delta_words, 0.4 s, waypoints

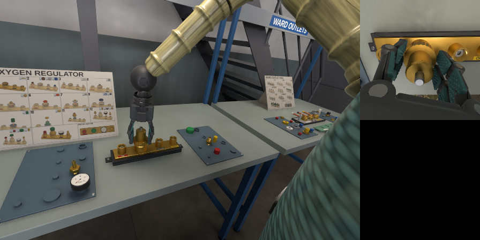R -104 369 542, -1 100 -1, 99 1 16, 56. Camera 1334, 6 45 89, 99 -14 0

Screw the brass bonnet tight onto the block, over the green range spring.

R down 1 near 1 cw 54 tipright 1 close 12
